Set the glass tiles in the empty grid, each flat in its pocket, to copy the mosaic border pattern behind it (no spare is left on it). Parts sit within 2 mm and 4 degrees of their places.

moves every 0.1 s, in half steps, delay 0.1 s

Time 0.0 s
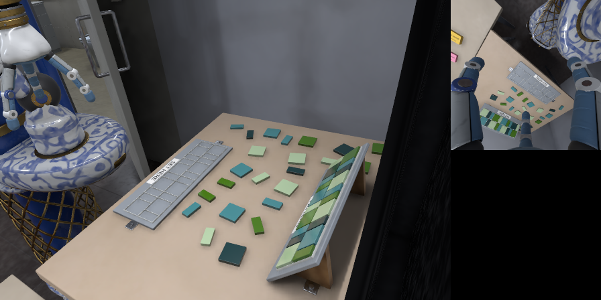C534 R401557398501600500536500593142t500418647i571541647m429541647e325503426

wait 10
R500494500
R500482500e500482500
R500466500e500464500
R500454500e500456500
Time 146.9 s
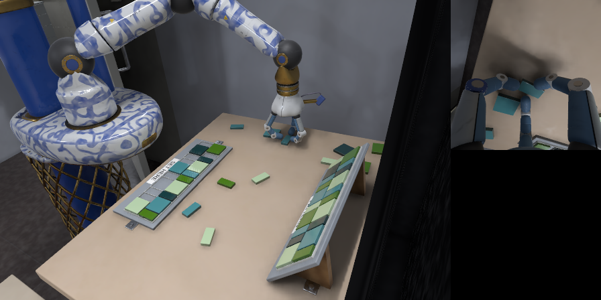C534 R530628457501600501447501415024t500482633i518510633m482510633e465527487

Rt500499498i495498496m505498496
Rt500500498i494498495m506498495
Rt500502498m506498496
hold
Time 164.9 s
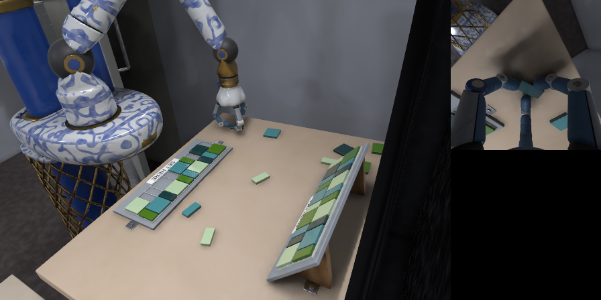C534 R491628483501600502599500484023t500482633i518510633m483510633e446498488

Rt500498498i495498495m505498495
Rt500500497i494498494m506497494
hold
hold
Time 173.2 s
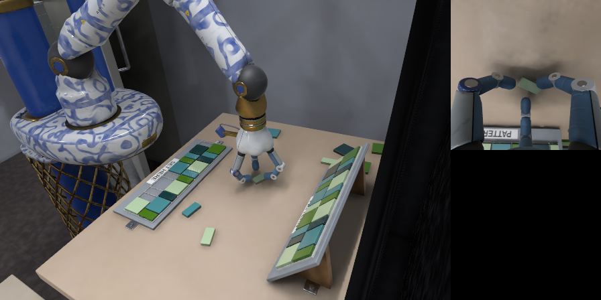C534 R504626411501600501585499552037t500474632i523513633m477513633e455505441

R500512500
hold
hold
Rt500504501i498499500m503499500
Rt500509501i493496500m507496500
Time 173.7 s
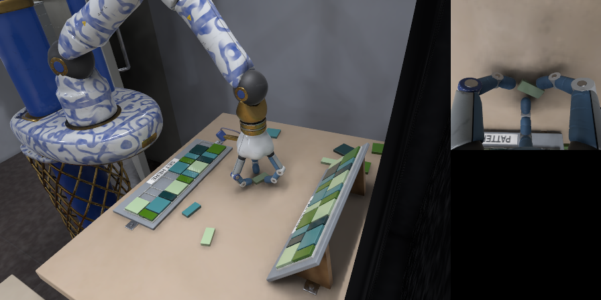C534 R504628411501600501585499552037t500474632i523513633m477513633e456507441

R499502502t500512500i490494500m511494500
Rt500510500i490494500m510494500
Rt500499499i498499499m502499499
Rt500499497i495498495m505498495
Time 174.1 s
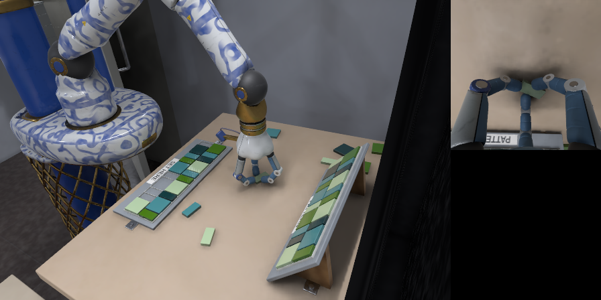C534 R504628411501600501585498552019t500485633i517509634m484509635e456507441

Rt500500497i494498494m506497494
Ri494498496
hold
Rm506499497
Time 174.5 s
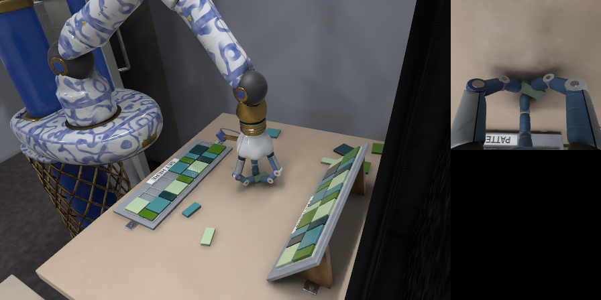C534 R504628411501600501585499552020t500483631i517508632m483507632e456507441

hold
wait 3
R495490504500504500500
R489480512502508501500m506500497
R477472530501520503500
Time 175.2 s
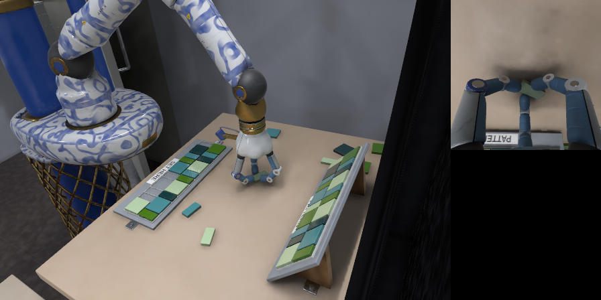C534 R503627411501600501586499551020t500483631i517508632m483507632e456506441

R463472547501534503500
R444476571502548504500e476458559
R430480588503560507500e471456570
R422486599502566508500
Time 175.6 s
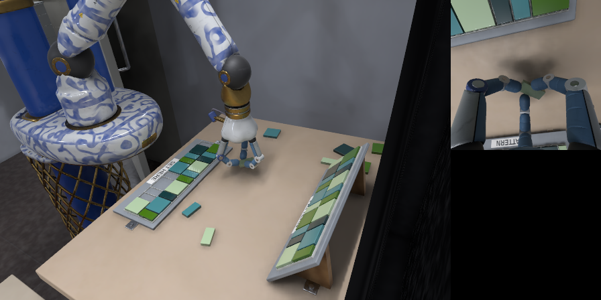C534 R493622424500600502597500524020t500483631i517508632m483507632e451498450

R418492601502570508500
R420496598502568508500
R426500593500562510500
R439504574499552509500
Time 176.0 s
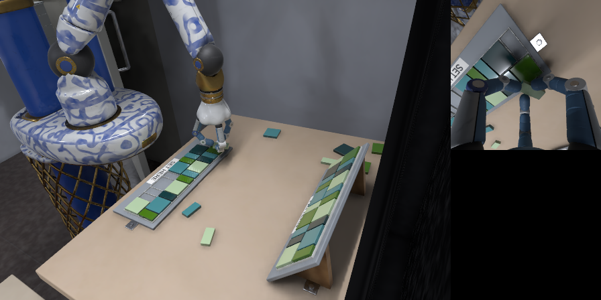C534 R477620445496600505597505475020t500483631i517508632m483507632e443490464

R452506559500542507500
R467506541501528503500
R480508525501516503500
R489506512501508503500
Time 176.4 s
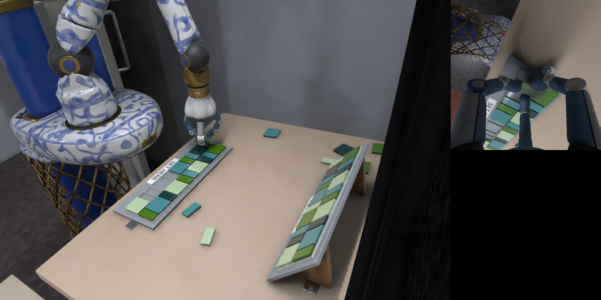C534 R467622457494600506586508450020t500483631i517508632m483507632e439487472

R497504505
hold
hold
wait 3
R500502500501500506500
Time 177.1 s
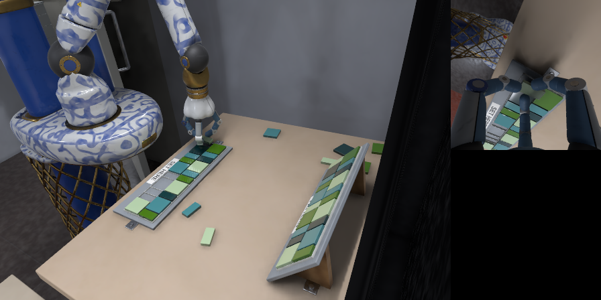C534 R466623458493600506585509448020t500483631i517508632m483507632e440487472

R500506500502498508500m506501497
R501510498502498508500
R500512500501500506500
R500510500m506500497
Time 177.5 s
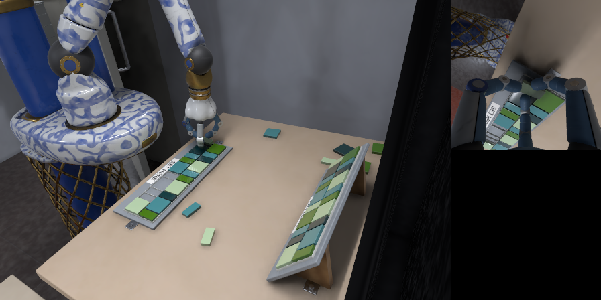C534 R466624458488599507585514449020t500484630i517508632m483508632e442490473

R500506500499500502500m506499497
hold
Rm506498497
hold
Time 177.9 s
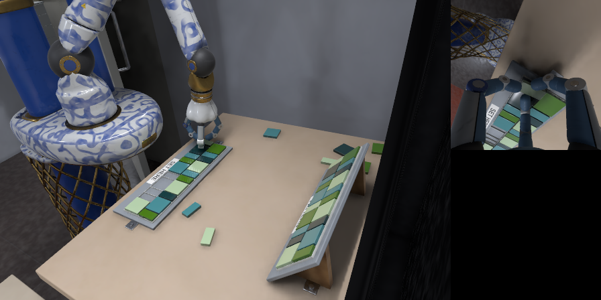C534 R466625458486599506584515448020t500484630i517508632m483508632e444491474

hold
Ri497499499m503499499
Ri500499500m500501500
Rt500499500i501501500m499501500
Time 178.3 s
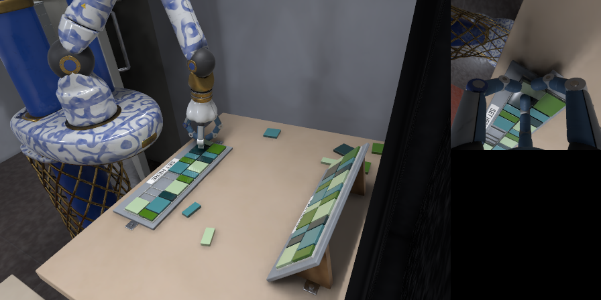C534 R466625458487599506584515448020t500484630i517508632m483508632e444491474

Rt500498500i502501500m498501500
Rt500496500i503502500m497502500
Rt500494501i503503500m496503500
hold
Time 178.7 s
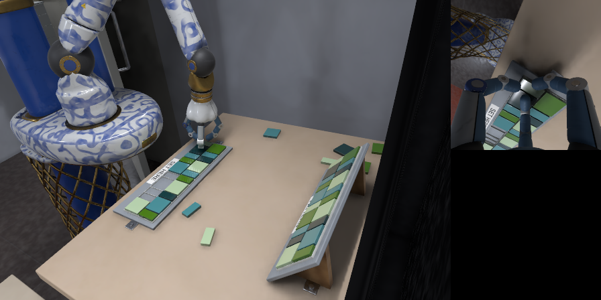C534 R466625458487599506584515448024t500482631i519509632m482509632e444491474

Rt500497501i501502500
Rt500498501m500501500
Rt500499501i500501500
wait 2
R507490500t500495500i505503500m495503500
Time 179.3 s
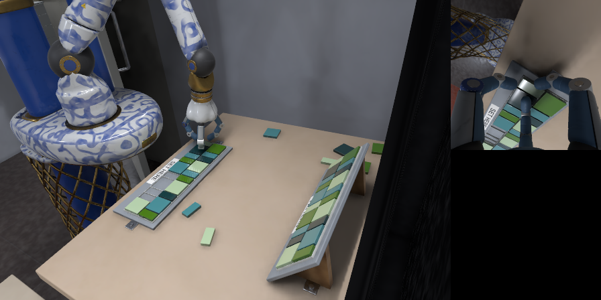C534 R466625458487599506584515448032t500476632i521512632m479512632e444491474

R516480501501498498500t500490503i510506504m490506504
R535476505501494498500t500488507i513508510m487508510
R558478508502492497500t500484513i512507512m488507512e503506517
R584480512501490496500t500482511i513508509m487508509e515516517
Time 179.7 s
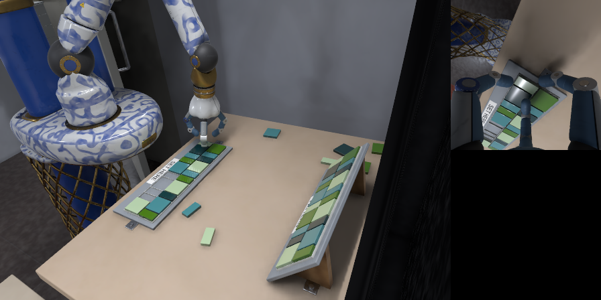C534 R470622458487599507586514450051t500467636i529517637m471517637e442490474

R605482514500486493500t500482506i516509505m484509505e523524513
R615486516501484491500t500483501i517510502m483510502e532532510
R624488517503482492500t500482500i517510501m483510501
R628490518501482491500t500481500i516510500m484509500
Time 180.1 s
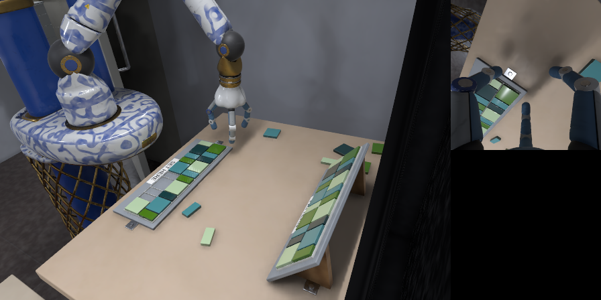C534 R491618461491599506590511459094t500445647i548528647m452528647e447495478

R630494516501482491500t500484501i516509500m484509500
R628496518501482491500t500485499i513507499m487507499
R627498517501484491500t500492500
R620500517501484488500t500495499
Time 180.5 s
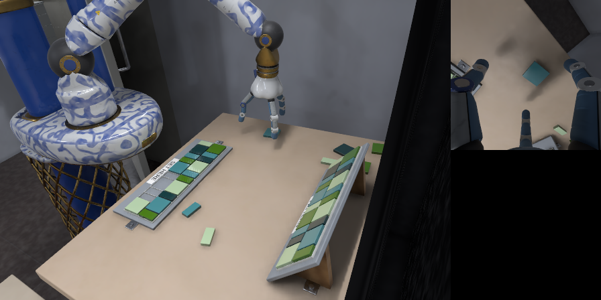C534 R519616465494600506596507472141t500422647i568539647m432539647e457507478

R609502514500484490500t500499500
R590504511501488491500
R572506508502490494500
R551506506502494494500
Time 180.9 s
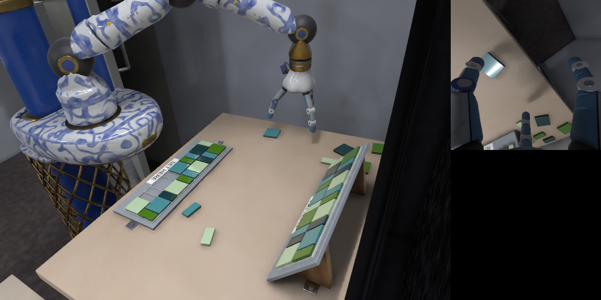C534 R541615468499600505598502482142t500418647i571541646m429541646e467524474

R531508504501496496500
R513504502
R504502501
hold
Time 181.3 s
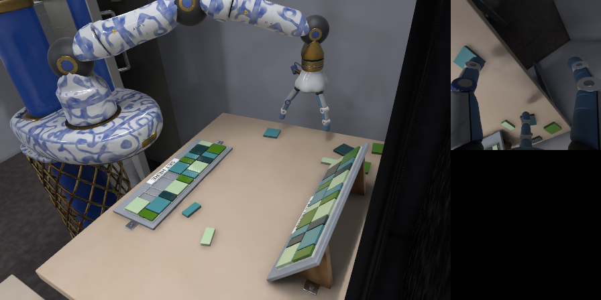C534 R549617469501600505599500486142t500418647i571541646m429541646e470533472

hold
hold
B504500500
B512500500
B521501500
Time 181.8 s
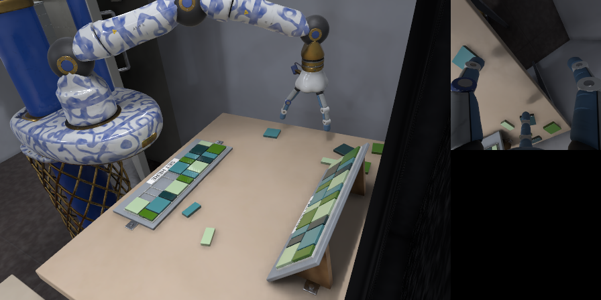C534 R549616469501600505599500486142t500418647i571541646m429541646e471533471

B529501500
B534502500
B537502500
B539501500
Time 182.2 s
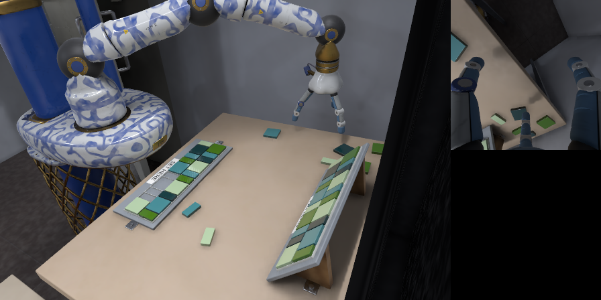C534 R559617463501600506599500486142t500418647i571541646m429541646e480533466

B539501500
B536501499
B531501499
B525501500
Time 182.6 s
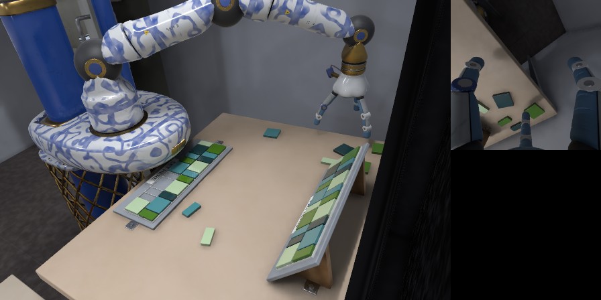C534 R574617455501600506599500485142t500418647i571541646m429541646e495533457

B517501500
B508501500
hold
hold
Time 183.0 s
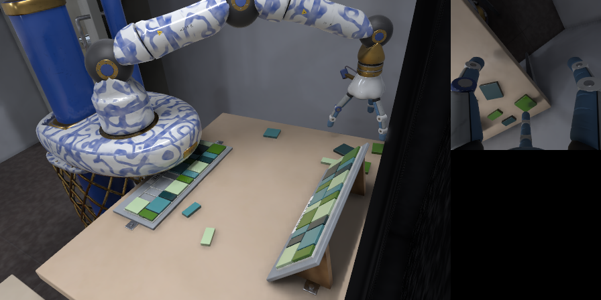C534 R581617451501600506599500485142t500418647i571541646m429541646e502533453

hold
R501500498
hold
hold
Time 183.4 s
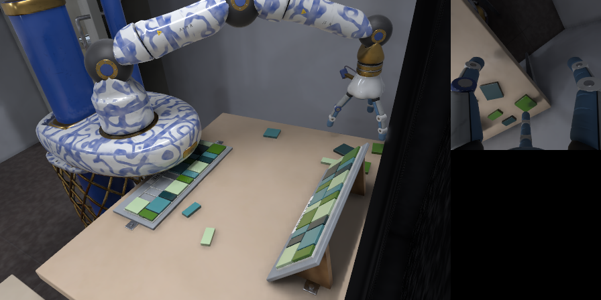C534 R580617451501600506599500485142t500418647i571541646m429541646e501533454

hold
R501502503
R501510503
R501516503
R500514500
hold
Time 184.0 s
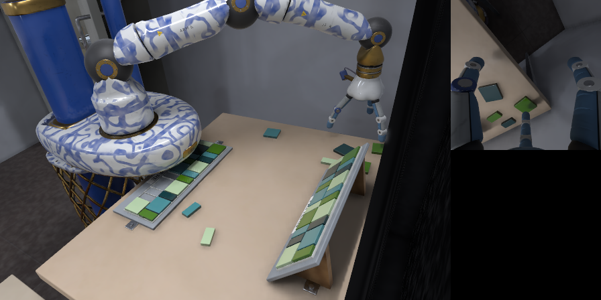C534 R580618451501600506599500485142t500418647i571541646m429541646e502534454

hold
R500500500
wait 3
R501502498
R501506496
R502508494
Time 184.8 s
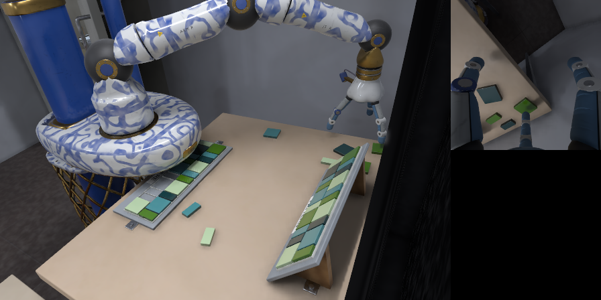C534 R581619451501600506599500485142t500418647i571541646m429541646e502535453

R502508494
R502510497
R501510498
R500510500
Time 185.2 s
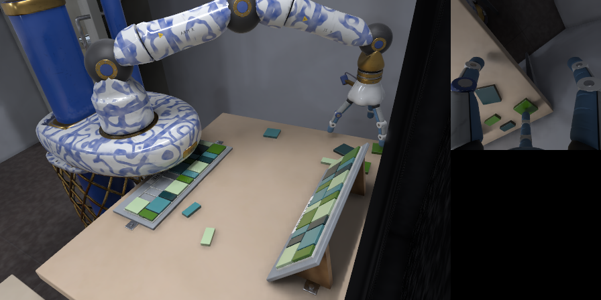C534 R581621450501600506599500485142t500418647i571541646m429541646e502537453

R500510500
R500510500
R500508500
R500498500
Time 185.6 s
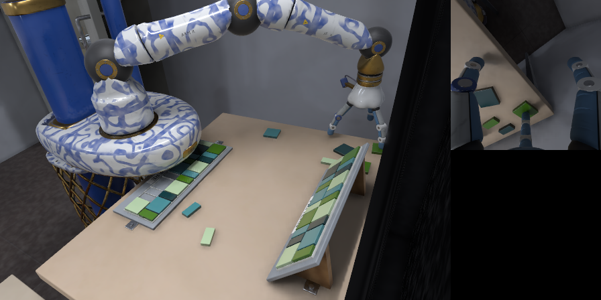C534 R581623450501600505599499485142t500418647i571541646m429541646e503538453

Rm501500501
hold
R498500499
hold
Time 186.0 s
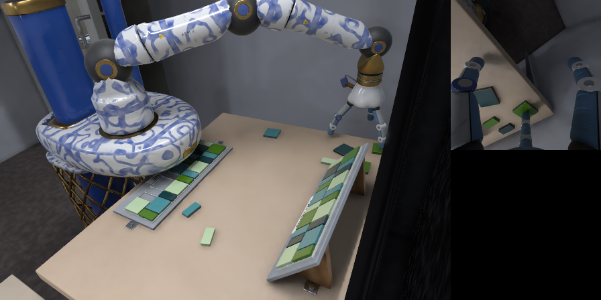C534 R581623450501600505599500485142t500418647i571541646m429541646e503538453

hold
R499500502502500501500
R497502501
R493502503
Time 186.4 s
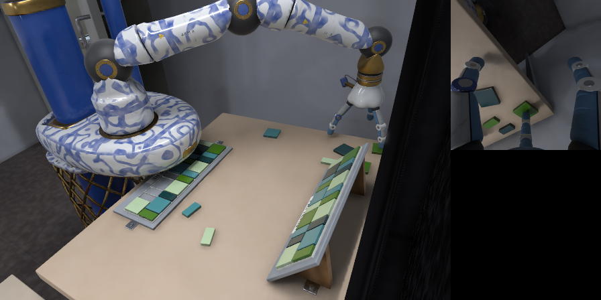C534 R581623450501600506599500485142t500418647i571541646m429541647e503538453

R488502506
R480500515
R474500523m502498501
R472500527m502497501
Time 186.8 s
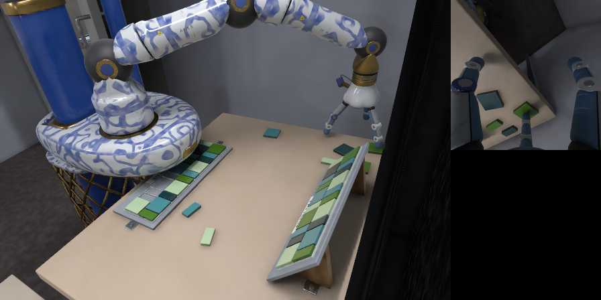C534 R578623452501600506599500486142t500418647i571541646m428543646e501534455

R473500525
R479500520m502497501
R488498514m502498501
R494490508
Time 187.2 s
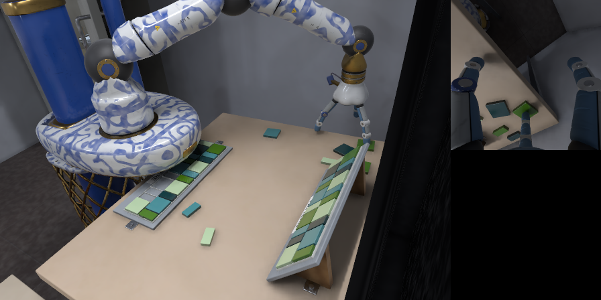C534 R573623457501600506599500486142t500418647i571541646m428541646e499527459

R499482502m502499501
R499476497m501500500
R501476498m499501500
R500484500
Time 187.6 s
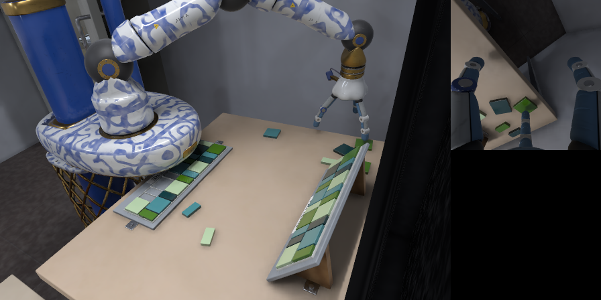C534 R572619458501600506599500485142t500418647i571541646m430540647e498525459

hold
R500498500
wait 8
Rt500506500i494497501m505497500
R500498500t500511500i489494501m510495500
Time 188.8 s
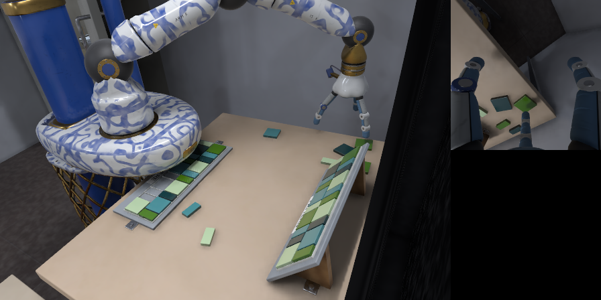C534 R572618458501600506599500485142t500418647i571541646m429541647e497524459

R501496498500502500500t500511499i489494500m509495499
R501494496t500509499i491495499m509495499
R502492494500502500500t500507500i491495500m509495500
R503492492500504500500t500505500i490494500m510494500
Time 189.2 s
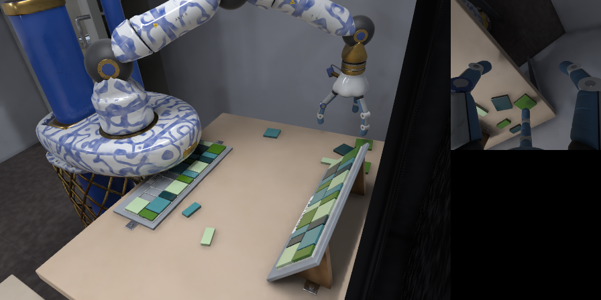C534 R573617457501600506599500485121t500431646i559534647m440534647e497523459

R504494488500506500500t500505500i490494500m510494500
R505494486499506502500t500506500i490494500m510495500
R507496483497506501500t500508500i490494500m510494500
R508498481498508499500t500509500i490494498m510494500
